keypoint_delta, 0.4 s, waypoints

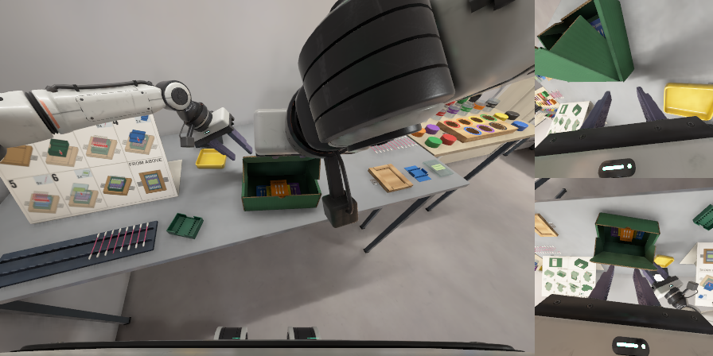R 44 230 278, -4 74 67, -100 0 -5, 45. L -91 393 470, 47 85 25, -88 47 7, 60. Base. Head 0 48. Camera 493, 0 74 67, 100 0 0

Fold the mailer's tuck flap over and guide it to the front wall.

R500504502500499502500499501 L509507503505499498503496498
